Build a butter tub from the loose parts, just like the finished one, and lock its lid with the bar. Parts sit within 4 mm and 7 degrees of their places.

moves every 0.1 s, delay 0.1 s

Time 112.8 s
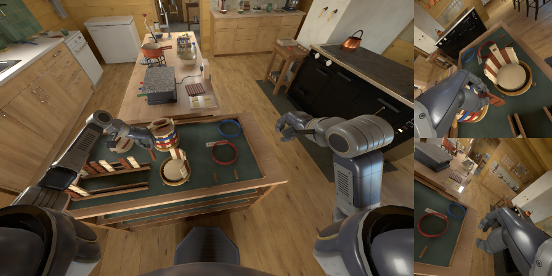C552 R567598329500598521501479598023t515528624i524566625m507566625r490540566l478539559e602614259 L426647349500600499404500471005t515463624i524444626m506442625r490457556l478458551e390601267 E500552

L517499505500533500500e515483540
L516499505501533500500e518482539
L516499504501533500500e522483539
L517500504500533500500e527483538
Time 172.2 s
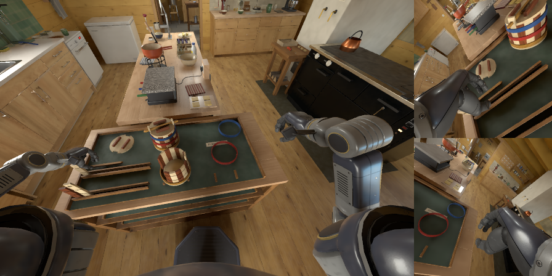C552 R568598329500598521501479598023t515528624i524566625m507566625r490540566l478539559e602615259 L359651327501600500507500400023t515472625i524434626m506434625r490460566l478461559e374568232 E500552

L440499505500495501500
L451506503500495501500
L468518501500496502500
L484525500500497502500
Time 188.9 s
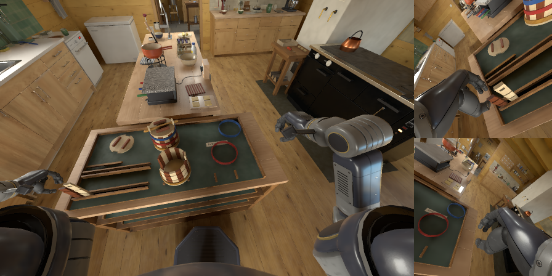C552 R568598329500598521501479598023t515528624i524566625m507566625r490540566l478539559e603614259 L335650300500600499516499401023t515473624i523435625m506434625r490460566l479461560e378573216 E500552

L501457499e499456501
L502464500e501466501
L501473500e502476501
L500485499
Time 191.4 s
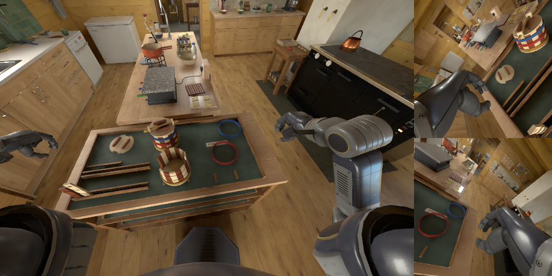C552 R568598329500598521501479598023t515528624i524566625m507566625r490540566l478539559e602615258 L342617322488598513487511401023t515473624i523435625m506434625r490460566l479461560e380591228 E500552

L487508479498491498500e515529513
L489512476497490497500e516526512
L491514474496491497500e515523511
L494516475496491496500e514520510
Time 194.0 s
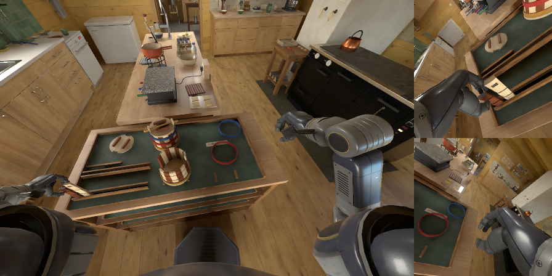C552 R567598329500598521501479598023t515528624i524566625m507566625r490540566l478539559e603614259 L336662300500600500517500401023t515473624i523435625m506434625r490460566l479461560e404622240 E500552

hold
L501499499t500497500i500504500m500504500
Lt500496500m500505500
Li500505500m500505500
Lt500497500i500505500m500505500
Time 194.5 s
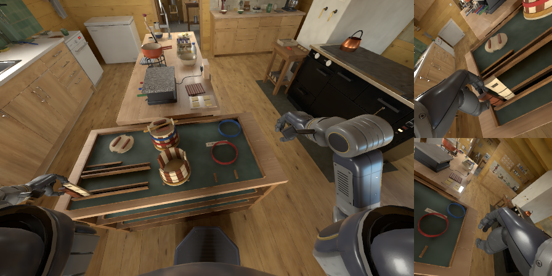C552 R567598329500598521501479598023t515528624i524566625m507566625r490540566l478539559e602614259 L336662300500600500517500401017t515470624i523438625m506438625r490460566l479461560e404622240 E500552

Lt500497500i500505500m500505500
Li500505500m500505500
Lt500497501i500505500m500505500
Lt500497501i500505500m500505500
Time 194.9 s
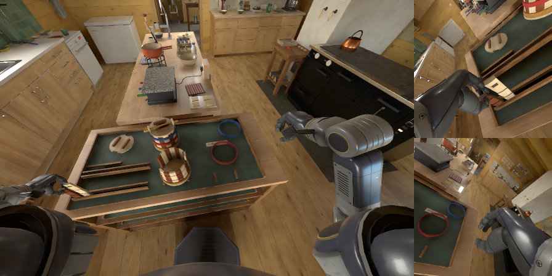C552 R567598329500598521501479598023t515528624i524566625m507566625r490540566l478539559e602614259 L336662300500600500517500401008t515467624i524444626m506444626r490460566l479461560e404622240 E500552

Lt499500500
Lt500495498i499502499m500502499r500500499l500500499
Lt501490496i499503498m499503497r500500497l500500498
Lt502486495i499503498m499504497l501500497
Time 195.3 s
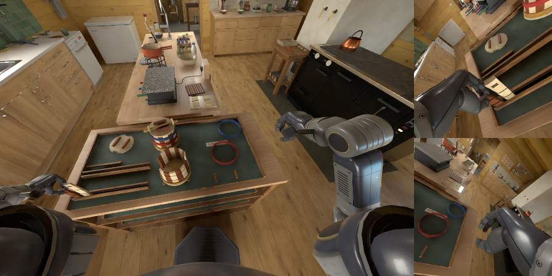C552 R567598329500598521501479598023t515528624i524566625m507566625r490540566l478539559e602614259 L336662300500600500517500401006t515467625i523446626m507446626r490460566l479461559e404622240 E500552

L501497499t501488496i499504498r500500497
L501486499i499506498m500506498r500500497l501499497
L500472498501501500500t501489497i499507498
L500458498501503500500r500500497l500500498e486489496
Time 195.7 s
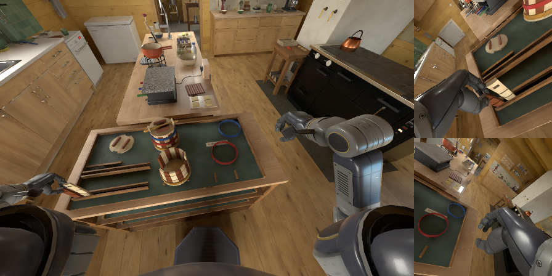C552 R567598329500598521501479598023t515528624i524566625m507566625r490540566l478539559e603614259 L336658300500600500517500401005t515465624i524445625m506446625r490460562l479461556e404622239 E500552

L501449499500506500500r500499497l500500498
L501441499500509500500
L502437500500512500500r500499497l500499498
L509438501500514499500
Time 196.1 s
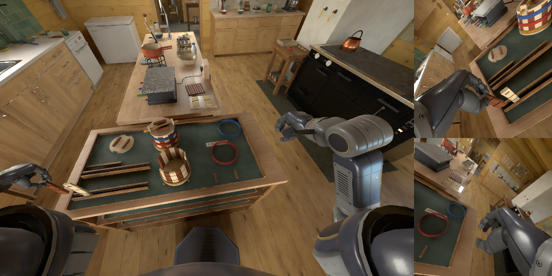C552 R567598329500598521501479598023t515528624i524566625m507566625r490540566l478539559e602614259 L336635300499600500506501400005t515466624i524446626m506446626r490459559l479460553e397616239 E500552

L520444504500515499500
L538460508500515500500r500499499l500499499e493492503
L554478512500515500500e505506503
L562492513500514499500e513515505
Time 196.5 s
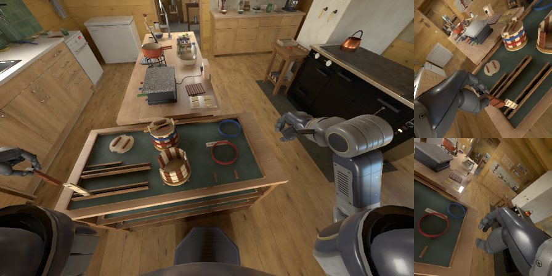C552 R568598329500598521501479598023t515528624i524566625m507566625r490540566l478539559e603614259 L348615303499600500484500401005t515466624i524446626m506446626r490458557l478459552e389607241 E500552

L563498514500513499500r500499499l500499499e516517506
L563500514500512499500e513514501
L563500514500512499500e510510498
L563500514500513499500e506506496
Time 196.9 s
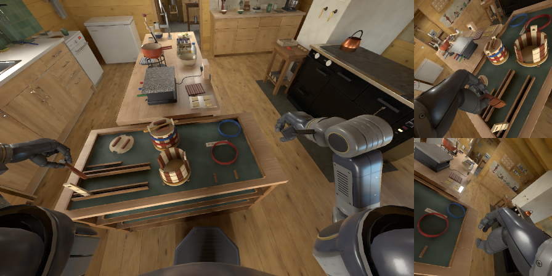C552 R567598329500598521501479598023t515528624i524566625m507566625r490540566l478539559e602614259 L374614309499600500465500406005t515466624i524446626m507446626r490457556l478458551e394614242 E500552

L564500515500513499500e504504500
L564501515500512499500e502502502
L563500515501512499500e500501507
L563499514501513499500e496496509
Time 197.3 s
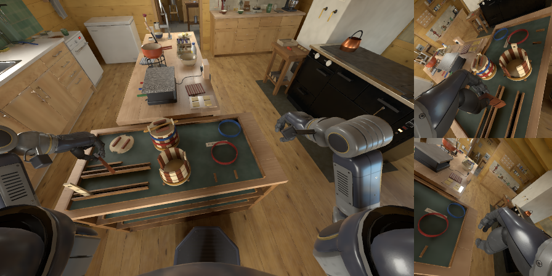C552 R567598329500598521501479598023t515528624i524566625m507566625r490540566l478539559e602615259 L401614316499600500448499415005t515466624i524446626m507446626r490457556l478458551e396615242 E500552

L563501514501513499500e497496515
L560509514500514500500e504502519
L554521513500515499500e512509518
L538538508501515499500e519517503
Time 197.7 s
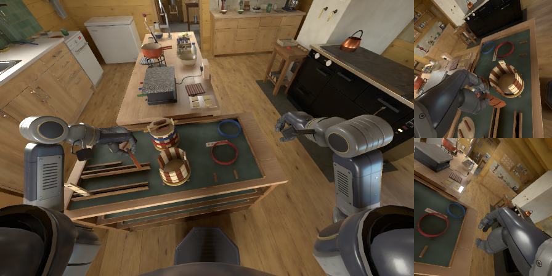C552 R567598329500598521501479598023t515528624i524566625m507566625r490540566l478539559e602615259 L428617322499600499431499428005t515466624i524446626m507446626r490457556l478458551e396615248 E500552

L520553504501514500500e525522489
L507560501501513500500e526521484
L501559499500512499500e523517485
L499547498500509500500e517512489
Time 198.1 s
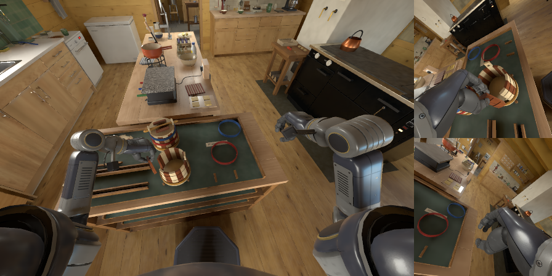C552 R567598329500598521501479598023t515528624i524566625m507566625r490540566l478539559e602614258 L436640324500600500417500444005t515466624i524446626m507446626r490457556l478458551e405622246 E500552

L500533499501505500500e511507493
L500517499501502500500e505503496
L500504499500501500500e501500500
L500499499
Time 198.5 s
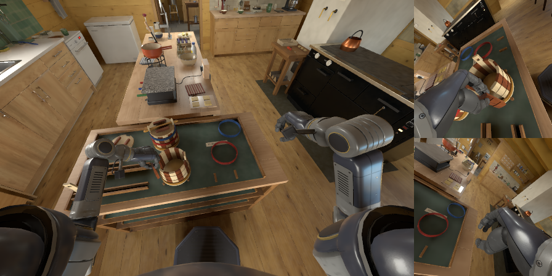C552 R567598329500598521501479598023t515528624i524566625m507566625r490540566l478539559e602614259 L436652324500600500414500449005t515466624i524446626m507446626r490457556l478458551e411626242 E500552

hold
hold
hold
L499499499
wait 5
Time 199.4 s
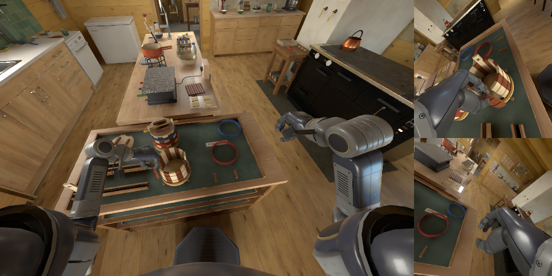C552 R567598329500598521501479598023t515528624i524566625m507566625r490540566l478539559e602615258 L435652324500600500414500450005t515466624i524446626m507446626r490457556l478458551e411626242 E500552

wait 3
L502499500503500496500
L504499501505499492500
L504500501505499492500
L504502501503500495500
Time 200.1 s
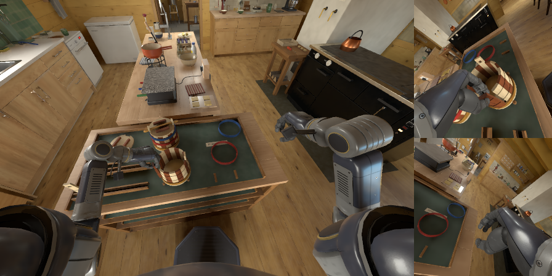C552 R567598329500598521501479598023t515528624i524566625m507566625r490540566l478539559e602615258 L437652325507600505414509449005t515466624i524446626m507446626r490457556l478458551e413627241 E500552

L502503500502500497500
L501504499
L500504499
L499503498t502488497m499506497
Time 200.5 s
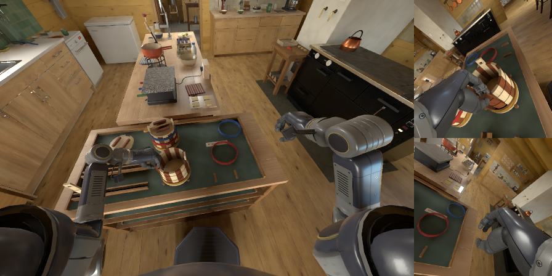C552 R567598329500598521501479598023t515528624i524566625m507566625r490540566l478539559e602615258 L438653326511599507415514449005t515466624i524446626m507446626r490457556l478458551e416629240 E500552

L498502497
L497502497499500501500
L502505499498498503500
L507508501497497505500
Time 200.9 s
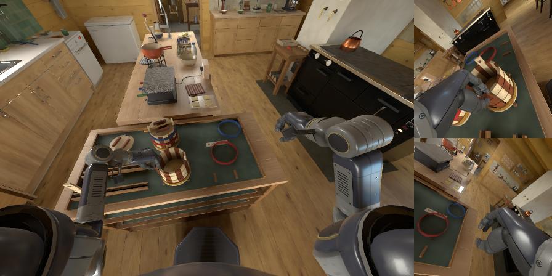C552 R567598329500598521501479598023t515528624i524566625m507566625r490540566l478539559e602615259 L437655325510599506415512449005t515466625i524446626m506446626r490457556l478458551e416629239 E500552

L509509501497497505500
L507509501498497505500
L504506501
L502503500499500501500
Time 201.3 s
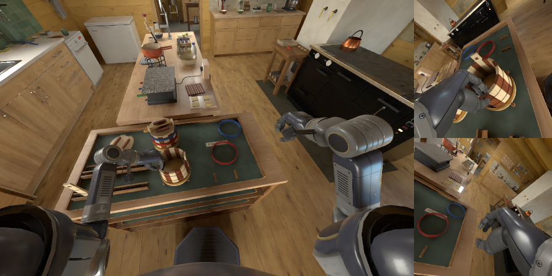C552 R567598329500598521501479598023t515528624i524566625m507566625r490540566l478539559e602615258 L440659326503600503417504445005t515466625i524446626m506446626r490457556l478458551e418630240 E500552

hold
hold
hold
hold
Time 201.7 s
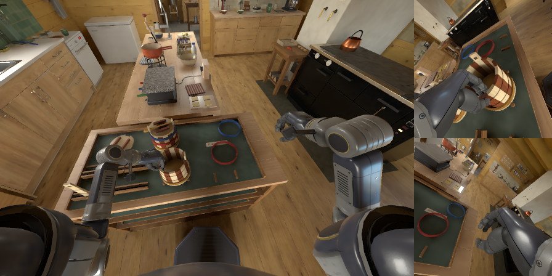C552 R567598329500598521501479598023t515528624i524566625m507566625r490540566l478539559e602615258 L440659326503600502417503445005t515466625i524446626m506446626r490457556l478458551e418630240 E500552

hold
hold
Lt501493498i499504499m500504498
L500500499500499500500t500499500i500501500m500501500
Lt500501500i500499500m500499500
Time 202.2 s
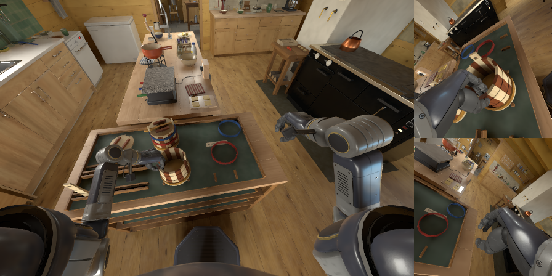C552 R567598329500598521501479598023t515528624i524566625m507566625r490540566l478539559e602615258 L440659326503600502417503445005t515466625i524446626m506446626r490457556l478458551e418630240 E500552

L500498498t500502500i500497500m500497500
L500487498t500503500i500495500m500496500
L498474499500498500500t500506500i500492500m500492500r500501501l500501501
L488464496500491500500i500491500m500491500r500503503e487494501
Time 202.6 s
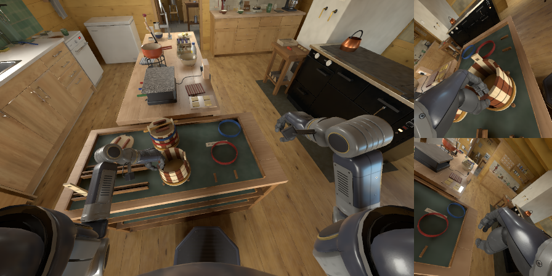C552 R567598329500598521501479598023t515528624i524566625m507566625r490540566l478539559e602615258 L440656326502600502417503444012t515469625i524442626m506442626r490457556l478458551e417630240 E500552

L475463492500483500500t500503500r500502506l500501504
L457477488500480500500l501502506
L445492485499481500500
L439499483499481500500t500499500r500500502l500500503
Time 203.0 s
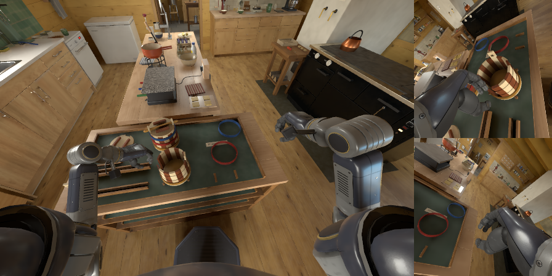C552 R567598329499598521501479598023t515528624i524566625m507566625r490540566l478539559e602615259 L426644323502600502433503426024t515473625i524434626m506434626r490460562l478460556e415628238 E500552

L438500483499481500500r500500502l500500502e507503492
L439500484499481500500r500500502e509504501
L439500484499481501500r500500502e506503506
L439500483499481501500r500500502l501500501e497499504
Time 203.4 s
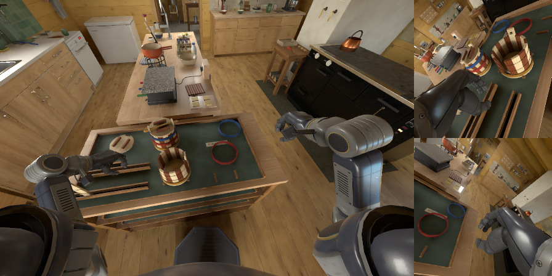C552 R567598329500598521501479598023t515528624i524566625m507566625r490540566l478539559e602615259 L399644316502600502458502409023t515472625i524434626m506434626r490460564l478460558e418630235 E500552

L439500483499481501500e492497504
L438500483499481501500e487495503
L439500484500481501500e483492500
L438499484500481501500e481490501
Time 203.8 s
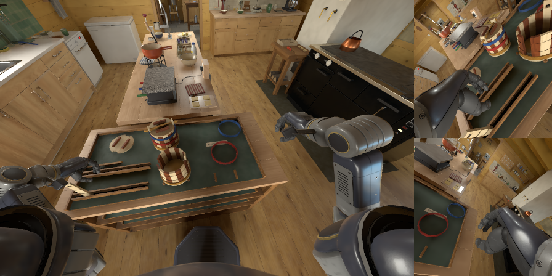C552 R567598329500598521501479598023t515528624i524566625m507566625r490540566l478539559e602614259 L373644309501600501485501401023t515472625i524434626m506434626r490460566l479460559e415628237 E500552

L441500484499481501500e484491506
L453507487499483501500
L466514491500486501500l500501500
L482519494500491501500
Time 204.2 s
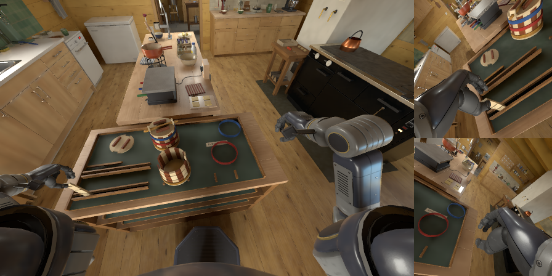C552 R568598329500598521501479598023t515528624i524566625m507566625r490540566l478539559e603615259 L350646303501600500512500401023t515472625i524434626m506434626r490460566l479460559e408625238 E500552

L495520497
L501513499
L502504500
hold
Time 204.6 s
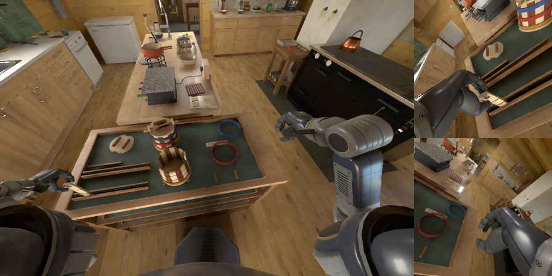C552 R567598329500598521501479598023t515528624i524566625m507566625r490540566l478539559e602615259 L346653302500600500517500401023t515472625i524434626m506434626r490460566l479461559e410625238 E500552

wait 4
L501499499
hold
hold
Lt500494499i500506499m500505499
Li500507499m500506499
Lt500494500m500506500
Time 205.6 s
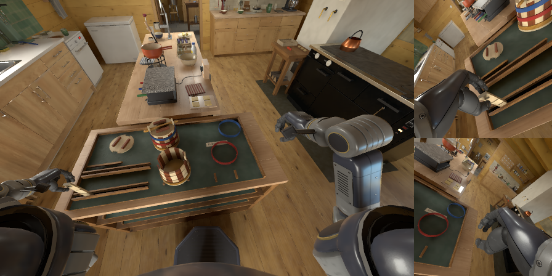C552 R567598329500598521501479598023t515528624i524566625m507566625r490540566l478539559e602614259 L347653302500600500517500401021t515471625i524435626m506435626r490460566l479461559e410626238 E500552

Lt500496500i499505500m500505500
Lt500497500i500504500m500505500
Lt500496500i500504500m500505500
Lt499500500i500505500m500505500
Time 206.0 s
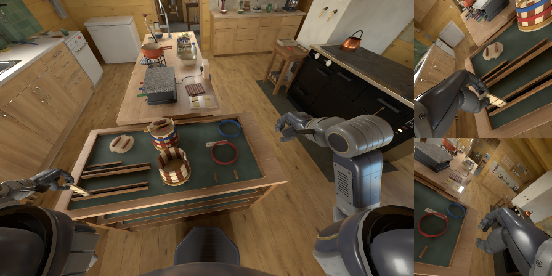C552 R567598329500598521501479598023t515528624i524566625m507566625r490540566l478539559e602614259 L347653302500600500517500401008t515465624i524442625m506442625r490460566l479461559e410626238 E500552

Lt500496499i499501500m500501499
L501500499t501491497i499502499m500502498r500500498l500499499
Lt501486495i499503498m500503497r500500497l501500497
L501498499t501488496
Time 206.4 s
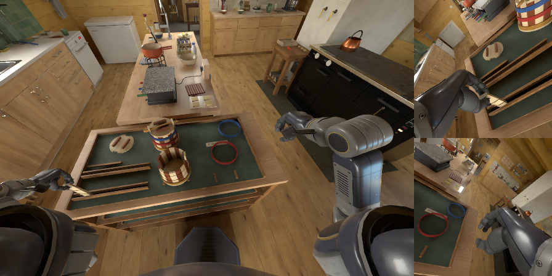C552 R567598329500598521501479598023t515528624i524566625m507566625r490540566l478539559e602615259 L347653302500600500517500401006t515465625i524444626m506444625r490460565l479461559e410626238 E500552

L501487499i499506498m500506498r500500497l501499497
L501475499500501500500r500500497l501500497
L504466500500506500500
L510464503500512500500m499506497r500500497l500500498
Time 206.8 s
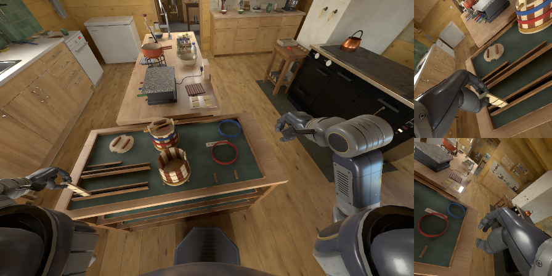C552 R567598329500598521501479598023t515528624i524566625m507566625r490540566l478539559e602614259 L347648302500600500516500401005t515463624i524444625m507444625r490460561l479460555e408625238 E500552

L528476509500518500500
L546491515500524500500
L555499518500527500500r499499498l500499498e507505503
L557499518500527500500e506504503
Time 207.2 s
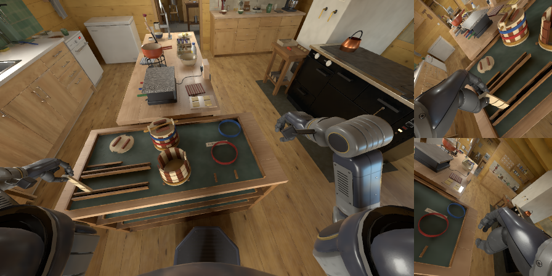C552 R568598329500598521501479598023t515528624i524566625m507566625r490540566l478539559e603615259 L358638306500600500490500400005t515463624i524444625m506444625r491460559l479460553e406623240 E500552

L556499518500526499500
L556500518500527499500r500499499l500499499
L556500518500527499500
L555499518500527499500
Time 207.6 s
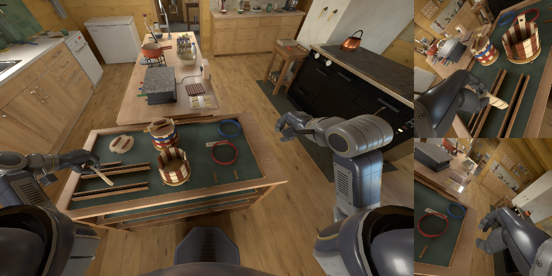C552 R567598329500598521501479598023t515528624i524566625m507566625r490540566l478539559e602614259 L382638314499600500452500412005t515463624i524444625m506444625r490459557l479459552e408625242 E500552

L555499518500527500500r500498499
L555499518500526500500e497497516
L555499518501526499500e496495518
L555499518501526499500
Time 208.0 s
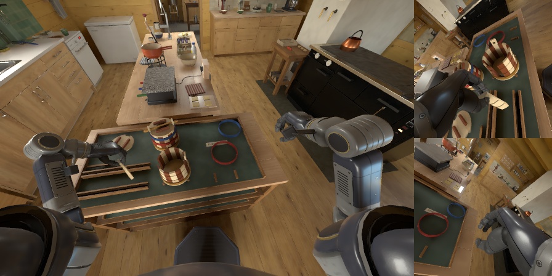C552 R567598329500598521501479598023t515528624i524566625m507566625r490540566l478539559e602614259 L406638323499600500421499439005t515463624i524444625m506444625r490457556l478459551e408624249 E500552

L553500517500526500500
L549502515500524500500
L532509510500518499500
L513516504501511499500
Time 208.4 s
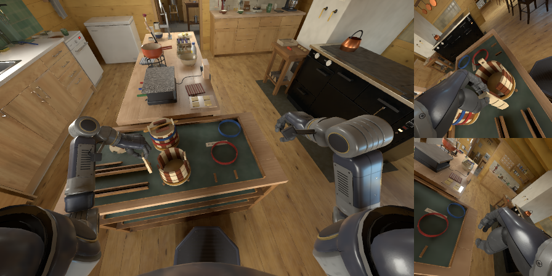C552 R567598329500598521501479598023t515528624i524566625m507566625r490540566l478539559e602615258 L429638330499600500404499473005t515463624i524444625m506444625r490457556l478459551e407621260 E500552

L502512499
L499504498
L499500498500500500500
L499499499
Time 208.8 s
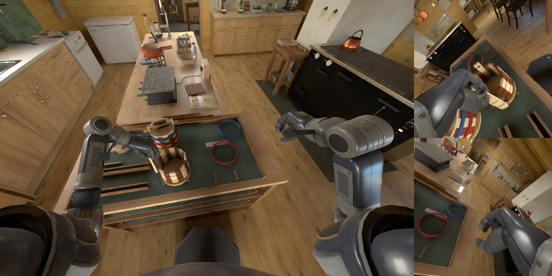C552 R567598329500598521501479598023t515528624i524566625m507566625r490540566l478539559e602615258 L433643332500600501401500483005t515463624i524444625m506444625r490457556l478459551e408622261 E500552

hold
hold
hold
hold
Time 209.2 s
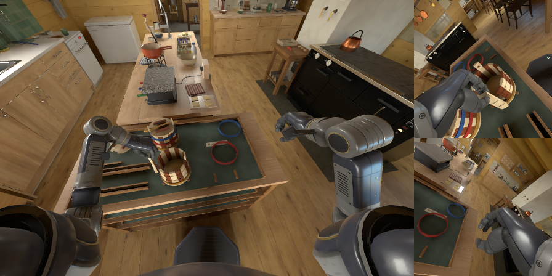C552 R567598329500598521501479598023t515528624i524566625m507566625r490540566l478539559e602615258 L433643332500600500401500483005t515463624i524444625m506444625r490457556l478459551e408621261 E500552

hold
L500499499500500497500
L500499500500500494500
L500500500500500493500
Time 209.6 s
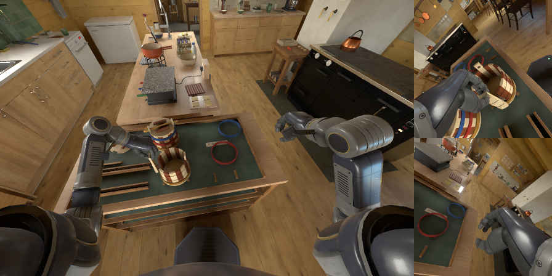C552 R567598329500598521501479598023t515528624i524566625m507566625r490540566l478539559e602615258 L433643332503600500401503483005t515463624i524444625m506444625r490457556l478459551e408621261 E500552

L501500499501500494500
L502501499501500494500
L503503499501500495500
L502503499500501497500
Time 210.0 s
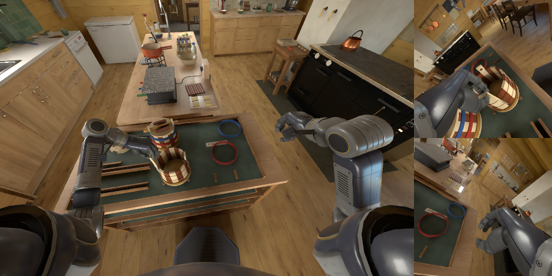C552 R567598329500598521501479598023t515528624i524566625m507566625r490540566l478539559e602615258 L434643332512599501402512483005t515463624i524444625m506444625r490457556l478459551e409622261 E500552

L500503499
L499503499500500499500
L499504499
L498502498
